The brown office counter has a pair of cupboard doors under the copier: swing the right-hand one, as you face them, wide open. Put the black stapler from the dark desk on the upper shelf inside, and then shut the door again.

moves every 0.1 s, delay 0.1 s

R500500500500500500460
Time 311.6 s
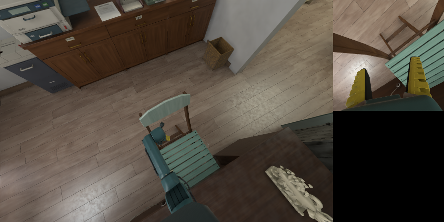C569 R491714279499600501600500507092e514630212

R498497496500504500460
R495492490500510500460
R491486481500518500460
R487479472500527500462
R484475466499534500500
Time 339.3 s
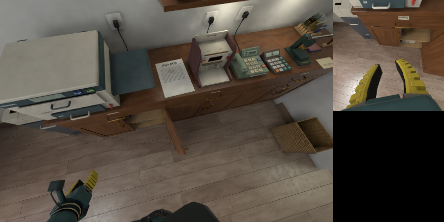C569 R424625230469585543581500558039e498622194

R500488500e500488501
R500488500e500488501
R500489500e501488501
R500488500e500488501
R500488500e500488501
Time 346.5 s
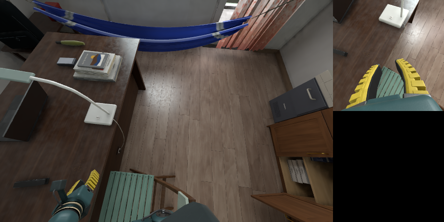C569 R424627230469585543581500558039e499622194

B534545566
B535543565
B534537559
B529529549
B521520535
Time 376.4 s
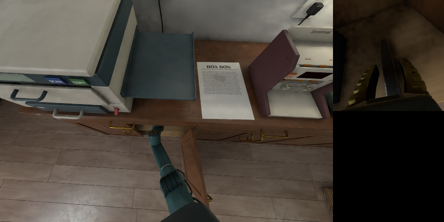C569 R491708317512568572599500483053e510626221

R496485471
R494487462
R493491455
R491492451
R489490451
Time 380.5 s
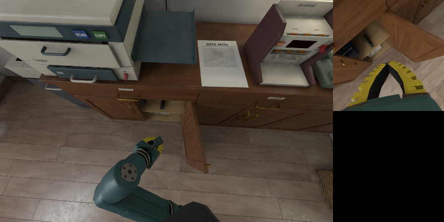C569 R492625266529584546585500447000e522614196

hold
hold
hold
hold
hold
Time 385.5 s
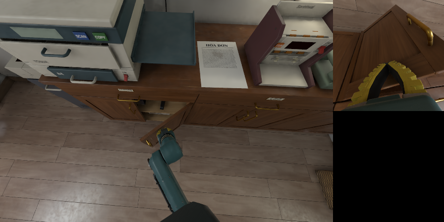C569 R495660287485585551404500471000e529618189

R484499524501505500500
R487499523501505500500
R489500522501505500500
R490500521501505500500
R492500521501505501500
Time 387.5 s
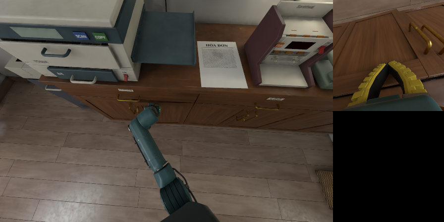C569 R483660323499583556400500499000e509615221

hold
hold
hold
R499498494
R499496485500500500540
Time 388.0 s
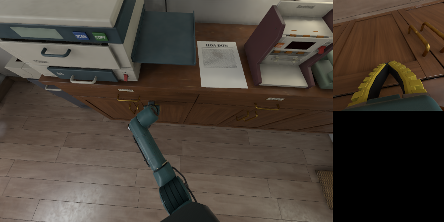C569 R483660323500583556400500499000e509615220

R499493474499500500540
R500490466499500500540
R501485462500500500540
R503482460500500500540
R504481462500500500540
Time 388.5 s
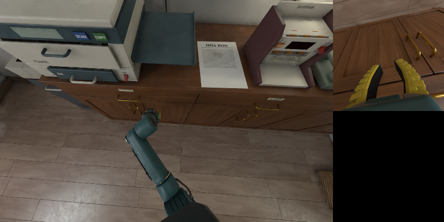C569 R483654306499583556400500499048e516618206

R504482466499500500537
R503486475
R502491484
R500496492
hold
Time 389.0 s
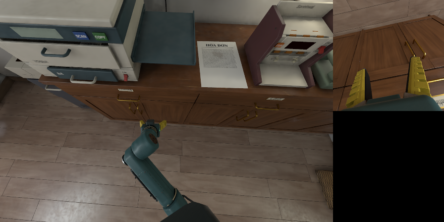C569 R484646292499583556400500499092e522617198

hold
hold
hold
hold
hold
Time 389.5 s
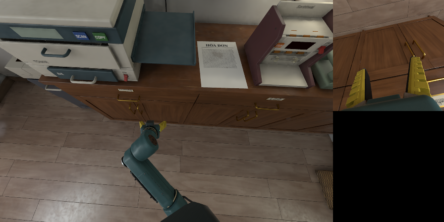C569 R484646292499583556400500499092e522617198

hold
hold
hold
hold
hold
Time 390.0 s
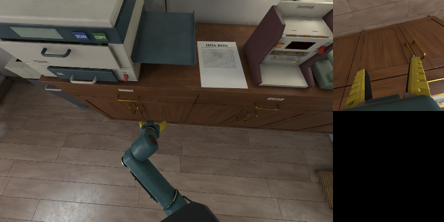C569 R484646292499583556400500499092e522617198

done
